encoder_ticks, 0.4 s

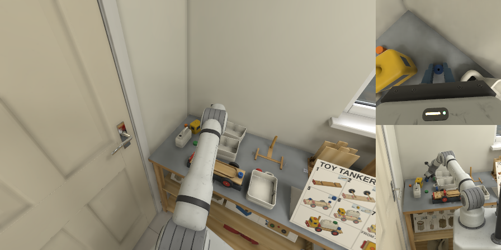R joints 67 71 54 35 30 120, 436 -733 785, 45 -32 -83, -56 -83 1, 23. Torso joints 491. Base. Head -51 39. Camera -22 83 1534, 49 -60 -63, -78 -63 0
2815,2861,2657,2450,2395,3411,23,491,0,0,2048,1469,2491

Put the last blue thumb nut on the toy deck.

2826,2733,2797,2478,2404,3353,13,491,0,0,2048,1469,2491
